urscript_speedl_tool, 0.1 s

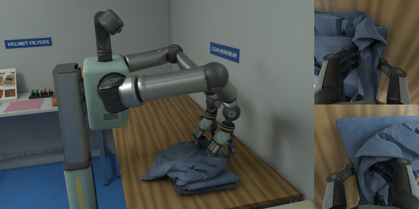R 252 666 1151, -21 98 -4, -95 -22 -25, 38, tips 0 -24 143, 23 32 146, 0 31 146, -23 25 146. L 207 670 1318, -21 98 -3, 96 21 18, 33, tips 0 24 143, 23 -28 145, 0 -27 146, -23 -27 145. Base. Camera 1558, -1 32 95, 100 5 0

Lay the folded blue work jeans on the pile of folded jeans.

speedl(in_tool([0.004, 0.002, -0.003, 0.00, 0.00, 0.00]), a=5) # right
rq_move(182) # right
set_thumb([0.000, 0.000, 0.000]) # right
set_index([0.000, 0.000, 0.000]) # right
set_middle([0.000, -0.014, -0.005]) # right
set_ring([0.000, 0.000, 0.000]) # right
speedl(in_tool([0.000, 0.000, 0.000, 0.00, 0.00, 0.00]), a=5) # left
rq_move(194) # left
set_thumb([0.000, 0.027, 0.025]) # left
set_index([0.000, 0.000, 0.000]) # left
set_middle([0.000, 0.000, 0.012]) # left
set_ring([0.000, 0.000, 0.000]) # left
set_base([0.000, 0.000, 0.00])
